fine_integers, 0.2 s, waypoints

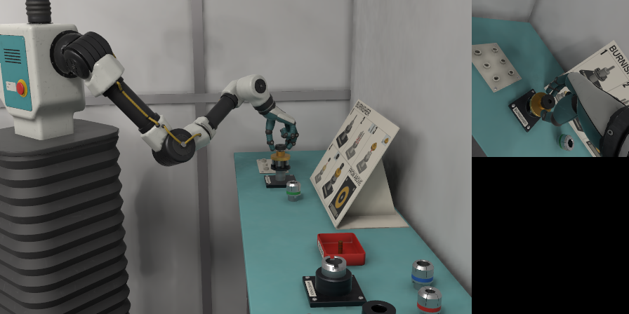R 546 -410 125, -1 -1 -100, 92 -40 0, 39, tips 15 20 124, 24 74 125, 7 74 125, -10 41 65, -22 40 59. Base. Camera -884 -1444 578, 73 63 -27, 65 -76 -2
54611,-40958,12548,26244,17168,-169,3947,1505,1973,12418,2405,7434,12534,659,7406,12531,-1033,4064,6524,-2184,3957,5888,0,0,0

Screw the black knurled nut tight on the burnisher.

54592,-41084,12653,21351,23051,-54,3960,1504,2030,12432,2414,7401,12544,661,7399,12535,-1038,4062,6521,-2179,3965,5887,2,1,-1
